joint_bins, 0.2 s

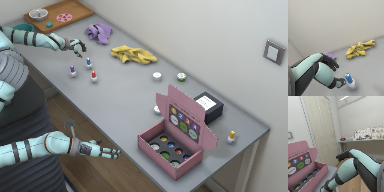R joints -53 17 17 134 -12 -30 126, 216 -467 983, 84 7 -53, 16 -98 13, 81, tips 13 -10 103, 18 89 104, 3 90 105. L joints 23 40 -43 94 12 -66 118, 521 246 871, 37 -20 -91, -81 -55 -21, 33, tips 13 -16 105, 18 -62 105, 3 -62 105. Torso joints 360. Base. Camera -256 -1289 2070, 46 59 -67, 79 -61 0

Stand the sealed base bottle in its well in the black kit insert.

128 128 128 128 128 128 128 255 128 128 128 128 128 128 128 128 128 132 120 124 107 118 142 128 105 128 128 128 128 128 128 128 128 128 128 128 128 128
